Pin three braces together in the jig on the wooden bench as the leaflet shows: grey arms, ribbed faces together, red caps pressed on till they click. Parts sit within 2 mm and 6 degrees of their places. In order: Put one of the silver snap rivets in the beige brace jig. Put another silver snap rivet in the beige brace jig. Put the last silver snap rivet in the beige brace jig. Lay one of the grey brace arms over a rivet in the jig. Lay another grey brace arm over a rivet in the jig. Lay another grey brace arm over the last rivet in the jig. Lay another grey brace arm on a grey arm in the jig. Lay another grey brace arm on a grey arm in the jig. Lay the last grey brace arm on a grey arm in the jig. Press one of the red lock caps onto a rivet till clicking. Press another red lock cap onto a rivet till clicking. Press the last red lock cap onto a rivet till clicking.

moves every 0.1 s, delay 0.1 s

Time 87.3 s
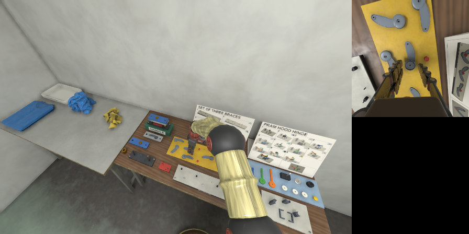C548 R528733376500600501551499586044e536590300

R500506498500500500460
R500503498500500500460
hold
hold
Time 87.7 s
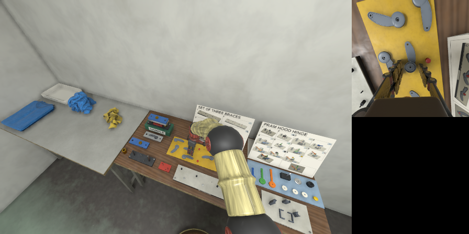C548 R528737376500600501551499586044e536592301

R500497499500500500460
hold
hold
hold
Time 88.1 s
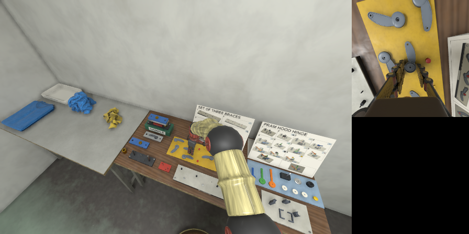C548 R528737376500600501551499586032e536593301

R501496498
R501493498
R501487495501503500500
R501482491500508500500
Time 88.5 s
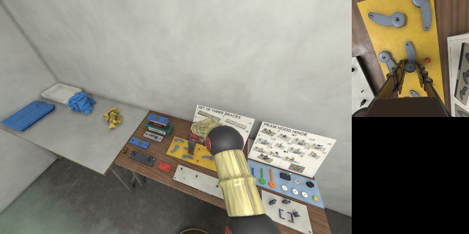C548 R528736376500600501551499586031e536592301

R503477485500516500500
R505476479500523500500
R506479472500530500500
R507484467499535500500
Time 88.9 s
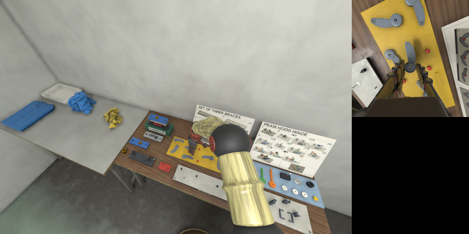C548 R529728370500600502569499573031e537583295

R508489465499538500500
R508493465499539500500
R508497465500539500500
R507498465500539500500
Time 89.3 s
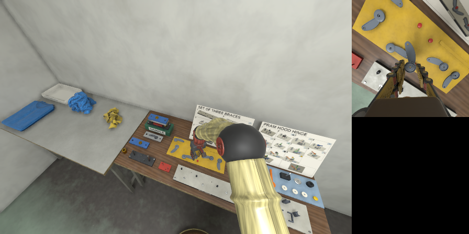C548 R532723357500600501597499526031e538574287

R507498464499539501500
R508498464499538501500
R508498464499538500500
R507498465500539500500
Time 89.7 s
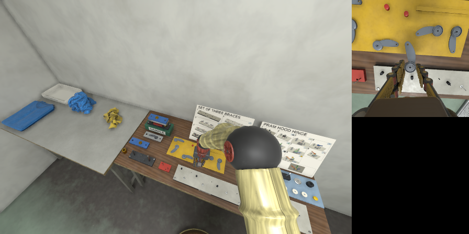C548 R536723342500600501595500469031e540568281

R507498465500539500500
R507498465499538500500
R507499465499537500500
R507499468499534500500
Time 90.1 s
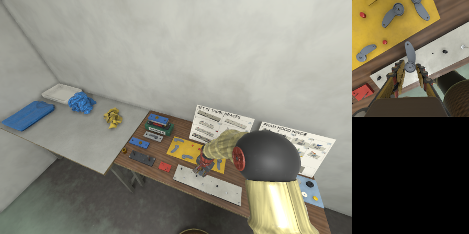C548 R539723328500600501562501422031e542563274

R505498474500528500500
R504498481500521500500
R502498489500512500500
R501499494499506500500
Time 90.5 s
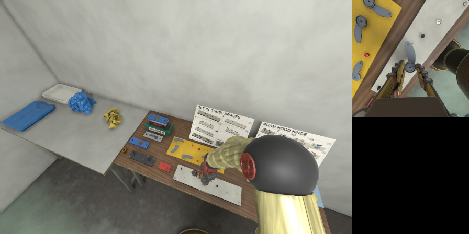C548 R541723317500600501525501403031e543560270

hold
Re501498508
Re500497507
hold
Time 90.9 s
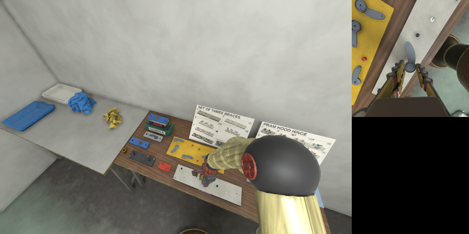C548 R541723316500600500519500402031e543560270

hold
R500500499
R500504499
R500507499
